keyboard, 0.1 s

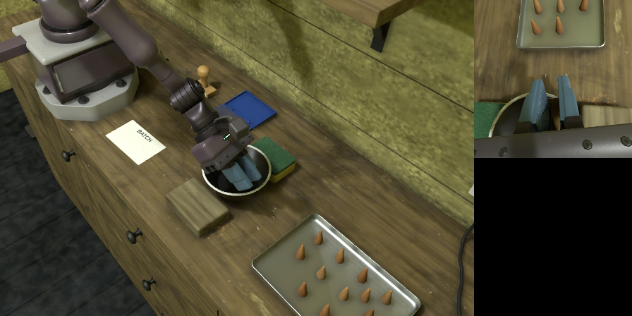R 24 597 495, 58 66 -47, -63 0 -77, 15. Camera 1493, 1 74 67, 100 -1 0

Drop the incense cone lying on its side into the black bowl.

> f10 w12 i1 q1 j1 x4
